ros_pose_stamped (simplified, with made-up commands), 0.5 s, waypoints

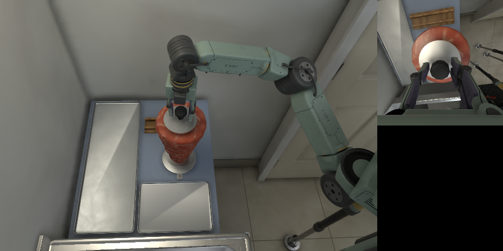R 742 179 329, 0 0 -100, -81 -58 0, 49. Base. Camera 388 591 1089, 33 -43 -84, -75 -66 4
pose: {position: {x: 0.7416, y: 0.1791, z: 0.3291}, orientation: {x: 0.889, y: -0.459, z: -0.001, w: 0.001}}
gripper: {position: 0.0485}
base: {forward: 0.0000, left: 0.0000, turn_left: 0.000}

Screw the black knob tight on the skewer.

pose: {position: {x: 0.7419, y: 0.1794, z: 0.3289}, orientation: {x: 0.998, y: 0.063, z: -0.001, w: -0.002}}
base: {forward: -0.0001, left: -0.0001, turn_left: 0.000}
